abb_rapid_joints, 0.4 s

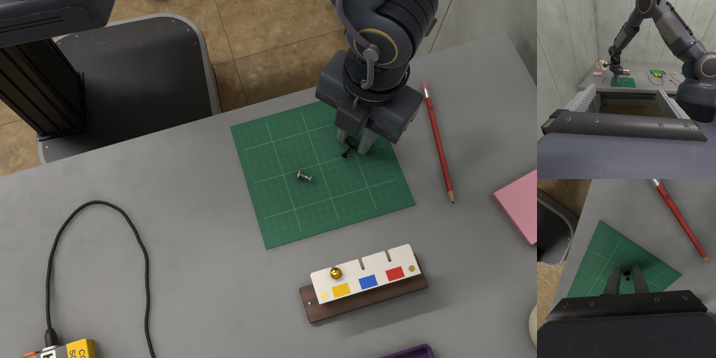R joints 9 45 -39 84 7 46 98, 444 -492 20, -7 -7 -99, 68 -73 0, 22. L joints 5 25 -8 123 70 78 31, 369 49 253, 2 -100 -7, -100 -2 0, 110. Torso joints 499. Camera 312 -756 652, 1 34 -94, 98 -19 -6
T_ROB_R: MoveAbsJ [8.8,45.5,-39.2,84.1,6.7,46.2,97.6], vmax, fine, tool0;
T_ROB_R: g_MoveTo 21.7;
T_ROB_L: MoveAbsJ [4.6,25.0,-7.6,122.8,70.3,77.6,31.3], vmax, fine, tool0;
T_ROB_L: g_MoveTo 110.0;
Set_torso [499.0];

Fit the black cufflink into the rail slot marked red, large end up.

T_ROB_R: MoveAbsJ [9.0,45.9,-39.0,84.1,6.9,45.7,97.6], vmax, fine, tool0;
